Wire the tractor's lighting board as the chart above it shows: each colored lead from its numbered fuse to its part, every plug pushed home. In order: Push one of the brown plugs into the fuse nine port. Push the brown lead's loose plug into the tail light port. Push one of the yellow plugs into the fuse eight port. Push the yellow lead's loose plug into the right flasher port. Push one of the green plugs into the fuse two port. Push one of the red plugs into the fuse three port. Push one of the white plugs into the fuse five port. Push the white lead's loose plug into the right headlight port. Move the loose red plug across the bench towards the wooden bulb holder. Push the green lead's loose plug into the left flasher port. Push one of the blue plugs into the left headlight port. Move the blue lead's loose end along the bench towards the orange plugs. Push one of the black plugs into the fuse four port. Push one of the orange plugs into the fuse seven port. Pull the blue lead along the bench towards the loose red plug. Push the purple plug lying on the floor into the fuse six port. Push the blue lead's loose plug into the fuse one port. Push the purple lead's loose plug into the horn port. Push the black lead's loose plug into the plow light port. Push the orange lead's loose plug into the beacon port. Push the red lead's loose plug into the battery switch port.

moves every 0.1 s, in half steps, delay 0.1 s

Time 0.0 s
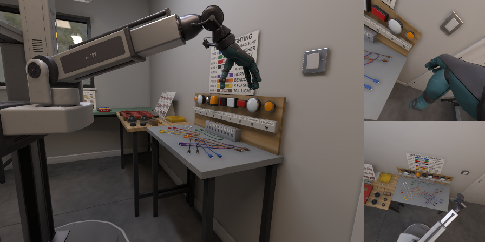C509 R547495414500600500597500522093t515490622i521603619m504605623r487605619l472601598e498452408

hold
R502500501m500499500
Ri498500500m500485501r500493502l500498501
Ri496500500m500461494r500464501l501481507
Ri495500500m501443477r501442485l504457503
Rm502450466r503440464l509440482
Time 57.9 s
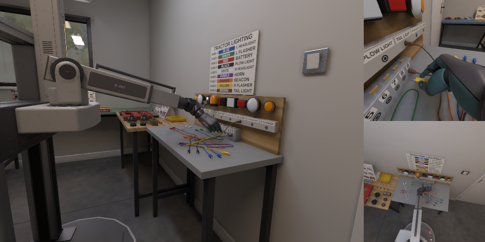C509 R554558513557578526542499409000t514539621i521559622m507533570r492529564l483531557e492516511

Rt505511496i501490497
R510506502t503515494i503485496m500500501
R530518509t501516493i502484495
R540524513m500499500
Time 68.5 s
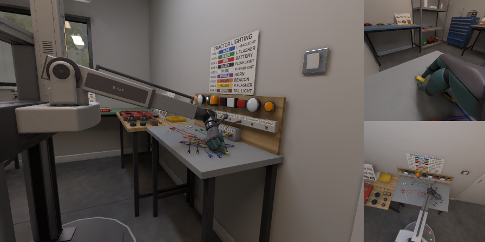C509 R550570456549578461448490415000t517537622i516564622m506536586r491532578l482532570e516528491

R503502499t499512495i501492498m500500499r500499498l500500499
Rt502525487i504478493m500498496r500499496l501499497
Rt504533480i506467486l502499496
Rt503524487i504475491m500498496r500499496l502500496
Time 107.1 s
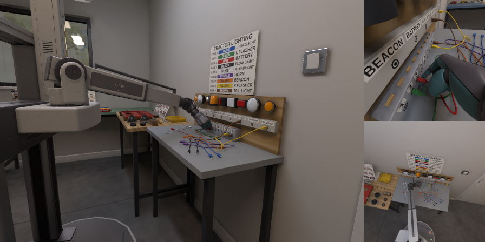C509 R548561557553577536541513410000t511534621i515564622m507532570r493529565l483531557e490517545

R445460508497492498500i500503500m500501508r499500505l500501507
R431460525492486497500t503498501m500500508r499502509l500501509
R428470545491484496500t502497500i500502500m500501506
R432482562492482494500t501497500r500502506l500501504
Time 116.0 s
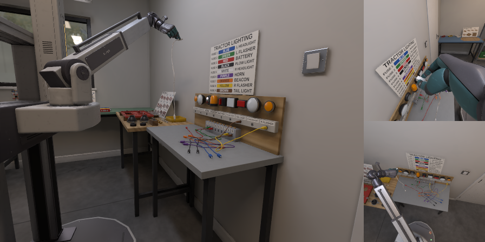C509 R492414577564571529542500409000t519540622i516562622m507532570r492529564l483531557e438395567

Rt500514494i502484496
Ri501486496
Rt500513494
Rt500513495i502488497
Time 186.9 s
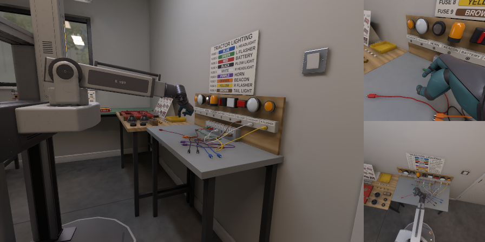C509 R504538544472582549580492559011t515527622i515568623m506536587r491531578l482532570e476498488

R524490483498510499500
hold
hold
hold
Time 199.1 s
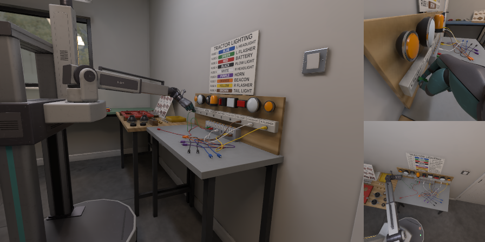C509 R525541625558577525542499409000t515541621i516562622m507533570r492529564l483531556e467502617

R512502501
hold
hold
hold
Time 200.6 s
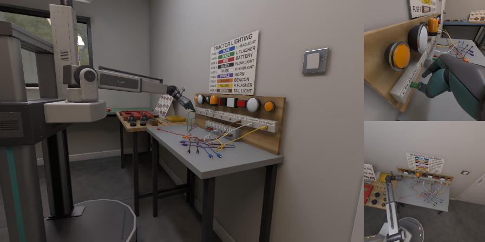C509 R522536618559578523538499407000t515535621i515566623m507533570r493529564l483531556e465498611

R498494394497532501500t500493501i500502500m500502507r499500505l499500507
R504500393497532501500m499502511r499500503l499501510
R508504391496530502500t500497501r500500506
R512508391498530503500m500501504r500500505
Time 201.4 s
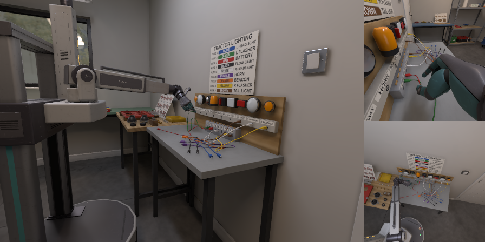C509 R523537573562579496497497400010t515527622i515568623m506536585r492530576l482532568e473498585

R517516395497528501500r500501501
R517516395499528502500
R520516394499528502500
R520516394497526501500
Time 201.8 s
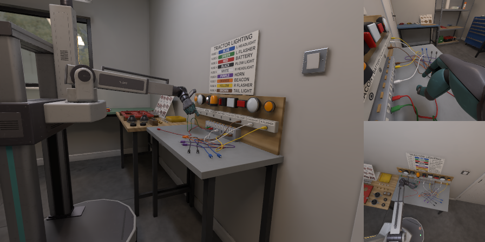C509 R527540550559579483477496403011t515527622i515568623m506537587r491531578l482532570e481501571

R520516394496526502500
R520518394496528502500
R521518396497528501500
R521518396499526502500
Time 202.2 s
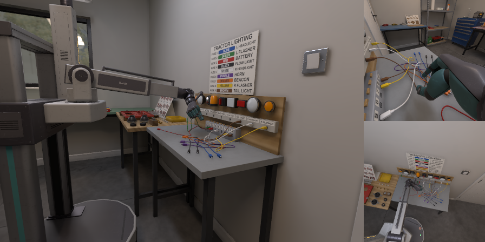C509 R531543527554579470459494409011t515527622i515568623m506537587r491531578l482532570e492505556

R521520396499526502500
R520520394497528501500
R520520394497528501500i500501500
R521522396497528501500
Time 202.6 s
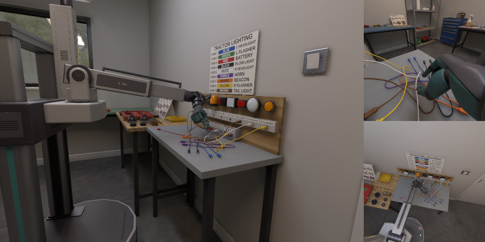C509 R535547505546579459442493419011t515527622i515568623m506537587r491531578l482532570e503508540

R521524396497528501500
R520524397499530502500
R520524397499530502500
R519526399497532501500
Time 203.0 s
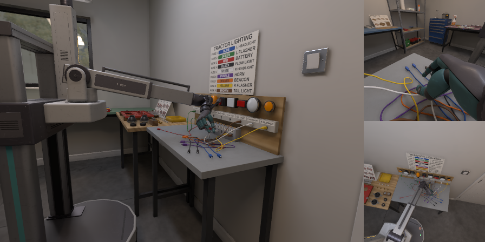C509 R540553480534579449424491435011t515527622i515568623m506537587r491531578l482532570e520514518

R519528403496532502500
R516526421496528502500
R511524442497522501500
R506520463500516500500
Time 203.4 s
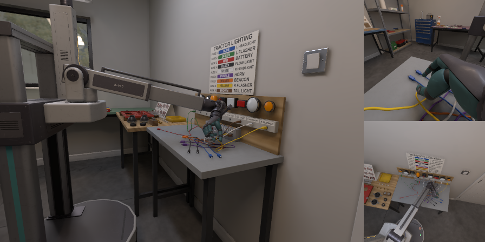C509 R543558463523578442413489452011t515527622i515568623m506537587r491531578l482532570e530519505

R503518478500508500500
R501512491500504500500
hold
hold
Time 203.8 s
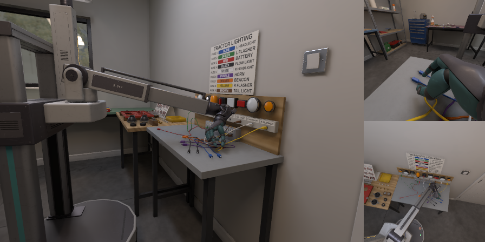C509 R543562457518578440410489459011t515527622i515568623m506537587r491531578l482532570e534523499

hold
hold
R500502483500498500500
R497508466t500502500i500502501
R496516463500498500500t500506500i500499500
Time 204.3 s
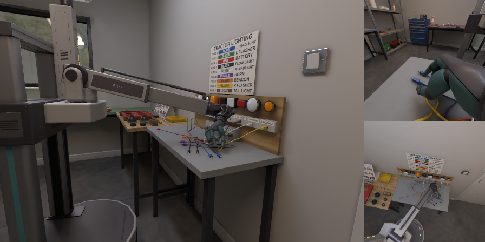C509 R543562455518578440410489458011t515527622i515569623m506537587r491531578l482532570e534523498

R498524472i500497500
R498528482500498500500t500505500i500495500
R498528489t500505500
R498518496t500504500i500496500
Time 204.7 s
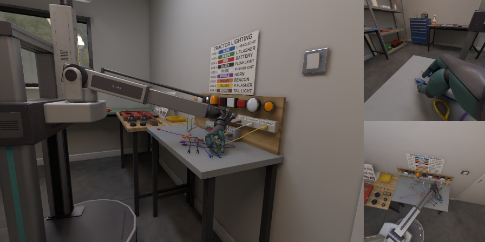C509 R543568449519578440410489457002t515534622i515565623m506537587r491531578l482532570e532528493

R500508500t500504500i501495499
R502502501t500504500i501495499
R502502501
Rt500506497m500499499
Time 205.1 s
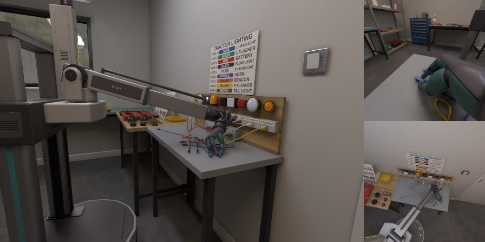C509 R542569449519578440410489457000t515537623i516562622m506537587r491531578l482532570e532529493

R500500500t502519490i502483495m500498496r500499496l501499497
Rt504530483i505470488
Rt505530482i507467485m500498496r500499496l502499496
Rt504527485i506468486m500498496r500499496l502500496
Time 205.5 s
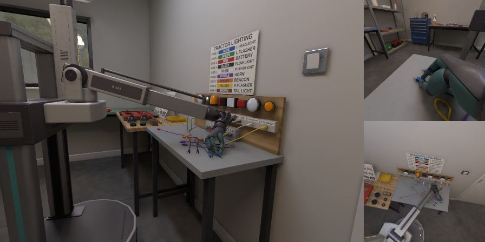C509 R542568449519578440410489457000t516544619i517556621m506536584r492530575l482531567e532529493

Rt504528484i506471486m500498496r500499496l502500496
R503504499t503526486i505473488m500498496r500499496l501499496
Rt503525486i505475488m500499497l501500498
R501504498t501513493i502485494m500499499r500500501l501500502
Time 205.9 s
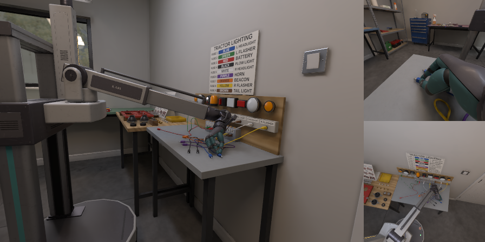C509 R542568449519578440410489457000t517545619i517556621m506535582r492529571l483531562e533529493

Rt499494500i499502500m500500502r500501503l500501505
Rt499483503i499511502m500501503
Rt498482503i498513502r500501503
Rt499486502i498514502m500501503r499501503l500500502
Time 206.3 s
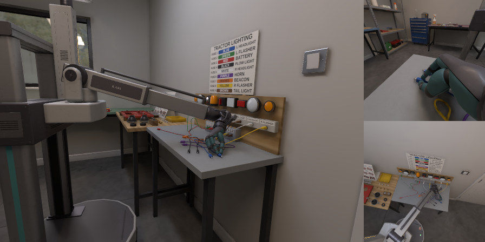C509 R542569449519578440410489457004t515531622i516565623m506536584r492530575l483531566e532529493

Rt500495501i499508501r499501503l499500502
Rt500499500i500501500l499500502
Ri500498500l500501502
Ri500497500l500501503
hold
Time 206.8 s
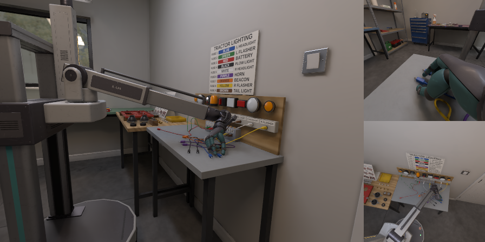C509 R542569449519578440410489457012t515526622i515570623m506536586r491531578l482532568e532529493

R500498500
R500496500
hold
R503494499
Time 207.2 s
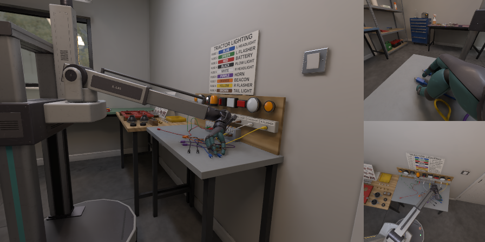C509 R542568449519578440410489457011t515526622i515569623m506536586r491531579l482532570e532529493

R503480499
R500468507
R498468530
R500476549
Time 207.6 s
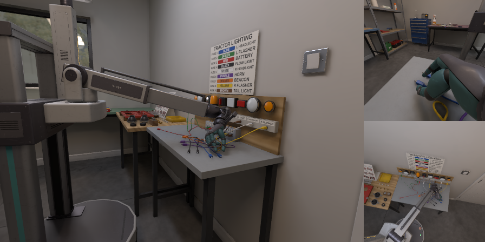C509 R542564451519578440410489457011t515526622i515569623m506536586r491531579l482532570e532525493

R501486544
R501494530
hold
R501500503
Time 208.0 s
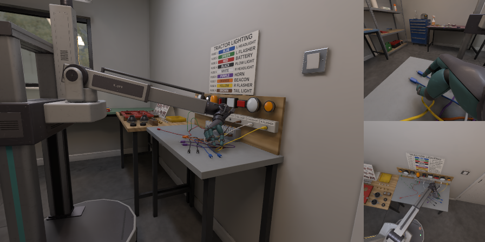C509 R542561459519578440410489457011t515526622i515569623m506536586r491531579l482532570e532522501

hold
hold
R502506480
R504512459498498499500t500501500i500497500
R502520455t500505500i501494499
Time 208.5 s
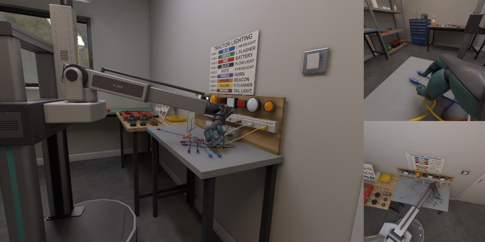C509 R543562455520577440410489457011t515526622i515568623m506536586r491531579l482532570e532523497

R501524464500498500500i501494499
R502528477t500505500i500497500
R502528487t500504500i500501500
R502520494t500504500
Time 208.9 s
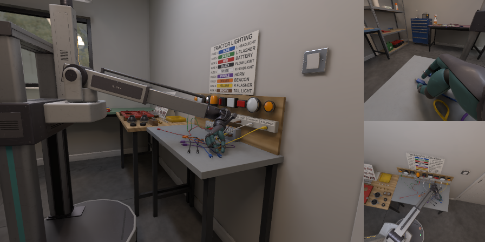C509 R543568449520577440411489456003t515532622i516563622m506536586r491531579l482532570e532528493

R501508498t500504500i500498500
R500502500t500504500i499500500
R500502500t500504500i500501500
Rt500506498i501493499
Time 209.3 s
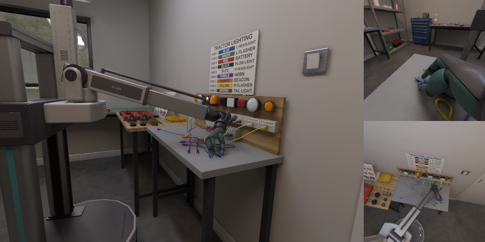C509 R543569449520577440411489456000t515536622i516563622m506536586r491531579l482532570e532529493

R500498500t502518491i504478493m501498497r501499496l501500498
Rt503523488i505472490m501498496l501499496
Rt503517492i503481494m500498496r500499496l502499496
Rt503519492i502481494m500498496r500499496l501499496
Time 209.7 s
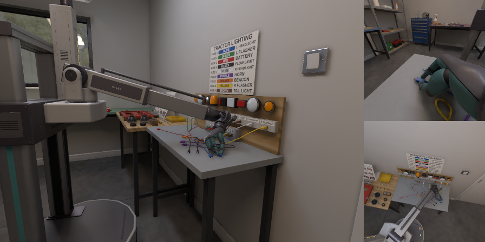C509 R543569449520577440411489456000t515539621i517560622m507535584r492531576l483531567e532529493

Rt504520491i503480493m500498496r500499496l501500496
R502500501m500499496r500499496l501499496
R499496509t504519492i503483495m500499496r500499496l501500496
R494488520t504518493m500499496r500499496l501500497
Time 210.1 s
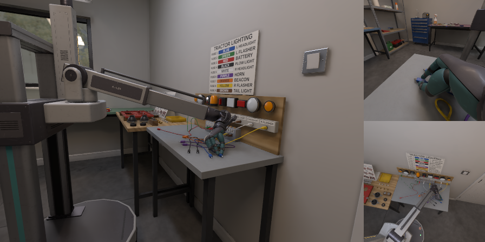C509 R543569449520577440411489456000t515538621i516560622m506534580r492529571l484530562e532529493

R487476537500498500500t503517493m500499496r500499496l500500498
R482462553500494500500i502485495m500499496r500499496l500500498
R476448566500486500500t503516493i501487496m501499496r500500496
R473436574501478498500t504515494i501488497m501499496r500500496l500501499
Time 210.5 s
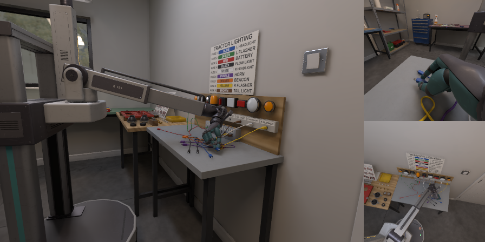C509 R539561460524577441413489451000t514537622i516559622m507532574r492528567l484530558e526522503

R473428574501472498500t504514494i502489497m500500497
R476426569501468498500t504515494m500501498r500500497
R479428561501466496500t504518492i502487496m500501498
R481432555501464496500t504519492i501486496
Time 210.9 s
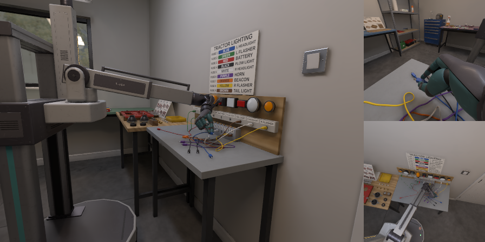C509 R534545475538577449426492433000t515538622i517559622m507532571r492528565l483531557e509508516

R484438547502464497500
R486438541502462497500t504520491i503482494
R488440535499462497500
R490442532501464496500
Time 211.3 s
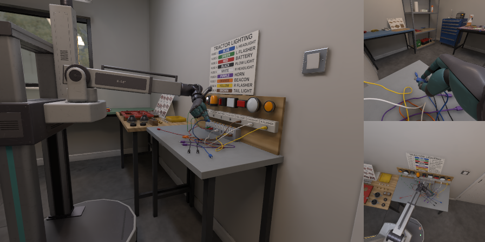C509 R531534484551577461444494417000t515538621i516560622m507533570r492528565l483531557e497499521

R491440528502464497500t505521490i503481493
R492438526502462497500t505522490i503480493
R493434524501462496500t505523489i503478492
R494428523501462496500t506528485i504472489
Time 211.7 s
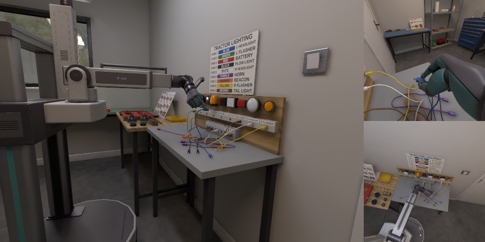C509 R529519491562576479472496404000t516539621i518560622m507533570r492528565l483531557e480485522

R495420521501464496500i503471488
R496412519501464496500t505527486i504472488
R496406519502464497500t505524488i504477491
R496400517502466497500t504522490i503480493
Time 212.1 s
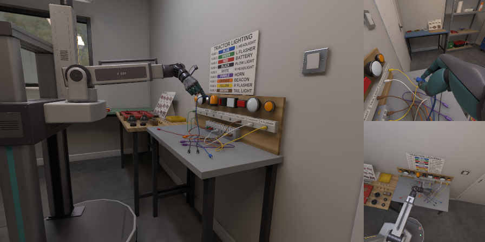C509 R528503496566575495495497400000t516538622i516559622m507533570r492528565l483531557e471474520

R497394515501470496500t504520491i503482494
R500394514501472496500t504519491i503483494
R501396513502476497500t504518492
R500394510502478497500t503519492
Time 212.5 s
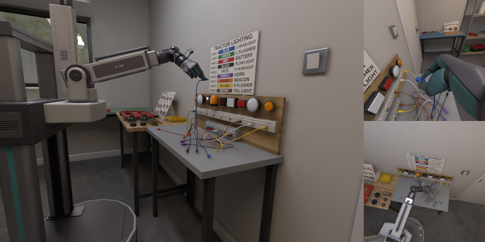C509 R527478501567573512519499402000t517539621i516560622m507533570r492528565l483531557e463452515

R500394510501480496500t503525488i504475491
R500394510499482497500t505531482i506469486
R502394508501484498500t505532481i506466484
R501394506501486498500t505529484i505469486
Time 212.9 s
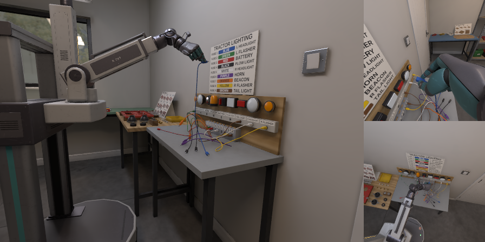C509 R527458503566572520531499405000t516539621i517560622m507533570r492528565l483531557e462438513

R501394506501488498500t505526486i505473489
R501394506501490498500t504524488i504476491
R502394504501490498500t504522489i504478492
R502398504501492498500t503520490i503480493
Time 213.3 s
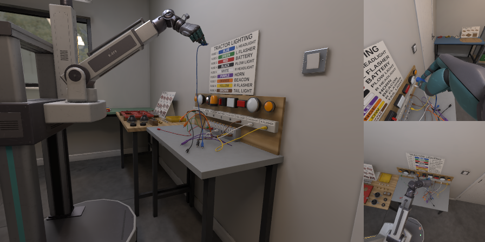C509 R526432505564572527540499408000t517539622i516560622m507533570r492528565l483531557e462414511

R503408502t503519492i503481494
R503426502t503518492i503482494
R503446499
R503464499t503518492i503483495
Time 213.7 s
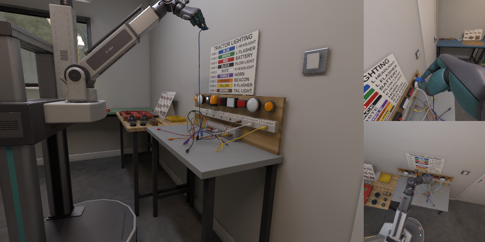C509 R526417506564571529541499409000t516539622i516560622m507533570r492528565l483531557e462402511

R503482499t503519491i503482494
R503494499t504522489i504478492
Rt503521490i503479493
Rt503522490
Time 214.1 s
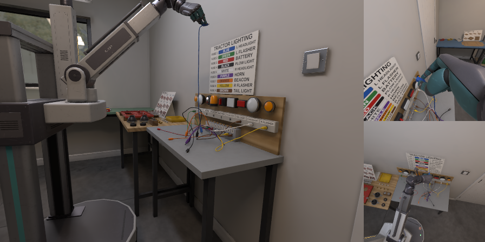C509 R526413506564571529541499409000t517539621i516560622m507533570r492528565l483531557e463397511

Rt503524488i504476491
Rt503522489i504478492
Rt503521490i503479493
Rt504520491i502480493
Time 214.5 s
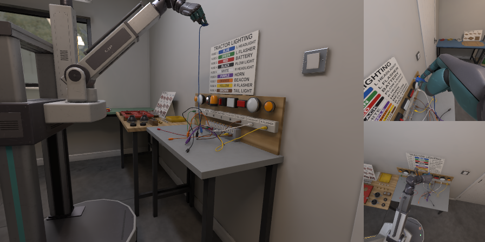C509 R526413506564571529541499409000t516539621i517560622m507533570r492528565l483531557e463397511

Rt504519491i504481494
Rt503519492i503483495
Rt497496502i499504501m499502513r499502510l499500511
hold
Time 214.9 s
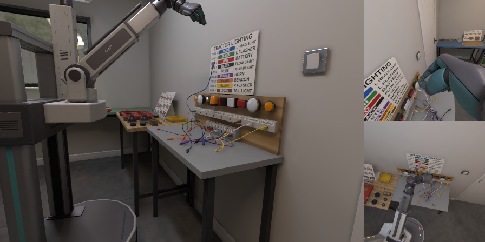C509 R526413506564571529541499409000t517543620i518554621m507533573r492529567l483531559e463397511

Ri499503501m499502510
Ri499501500r500501503
Rm500501503r500501503l500501502
Rm500501503l500501502
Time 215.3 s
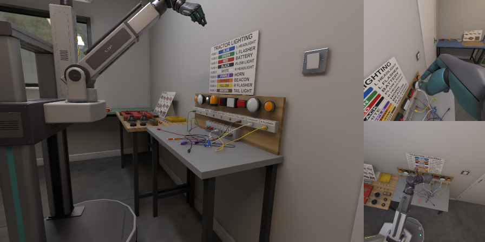C509 R526413506564571529541499409000t515539622i517557621m506535582r491531576l482531567e463397511

Rm500501503l500501502
Rm500501503l500501503
Rm500501503
hold
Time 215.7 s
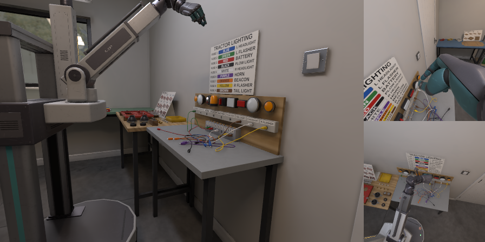C509 R526413506564571529541499409000t515539622i517557621m506536584r491531578l482532570e463397511

Rt500498500i500502501m500501502
Rt499495500i499505501
Rt500492500i499508501
Rt500490500i499509501m500500501
Rt500489500i499510501
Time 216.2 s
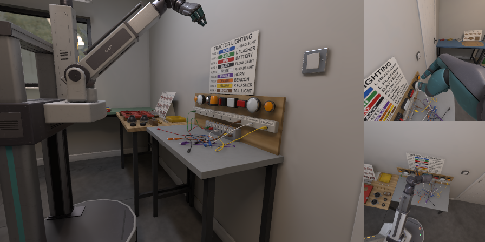C509 R526413506564571529541499409002t515533622i516563622m506537586r491531578l482532570e463397511

Rt500488500i499511501
Rt500488500i500511500
Rt500488500i500511500
Rt500488500i500511500
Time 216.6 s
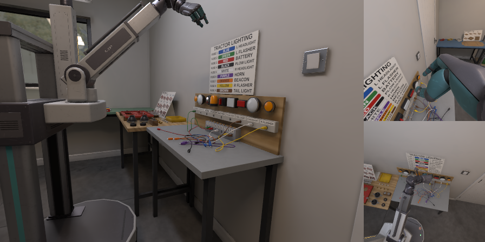C509 R526413506564571529541499409022t515519622i515576623m506537587r491531578l482532570e463397511

Rt500488500i500511499
R504510498500502500500t500508500i500501500
R505528496501508503500t500513500i500494500
R506550495501516506500t500511499i500489500
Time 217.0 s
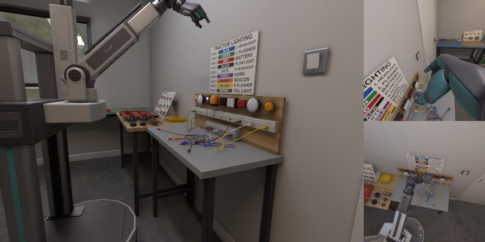C509 R526415505565571528540499408032t515514623i515585623m506536587r491531578l482532570e463399512

R508576491503526509500t500506499i500489500
R510598490505534511500t500502500i500489500
R512606489505536511500i500496500
R512610486502534511500t500503500i500496500
